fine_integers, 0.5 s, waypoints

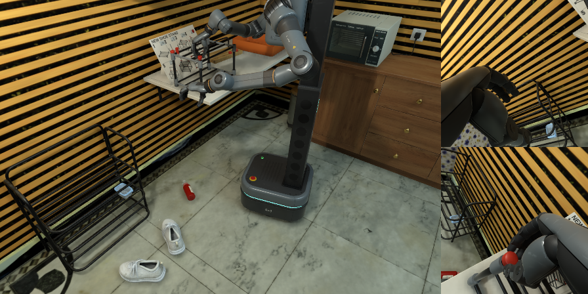R 504 83 1049, 0 1 -100, 97 26 0, 18, tips 16 29 123, 25 64 125, 6 62 124, -13 57 121. L 398 418 955, 40 -1 -92, -92 1 -40, 60, tips 17 -9 124, 27 -85 125, 6 -85 125, -16 -85 121. Base. Camera -220 1557 1642, 31 -74 -60, -93 -37 -2
50424,8257,104879,-19091,-24853,-91,1792,1622,2874,12301,2505,6412,12515,560,6221,12419,-1348,5706,12073,39821,41764,95485,-19904,20072,-4301,5961,1699,-864,12393,2700,-8473,12510,560,-8478,12495,-1603,-8538,12122,0,0,0

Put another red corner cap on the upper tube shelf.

50414,8279,103993,-19088,-24853,-99,248,1737,3457,12157,2506,5931,12374,560,6032,12339,-1307,5761,12071,39827,41767,95480,-19904,20071,-4304,6000,1706,-841,12391,2707,-8488,12510,560,-8493,12498,-1614,-8552,12123,2,0,1
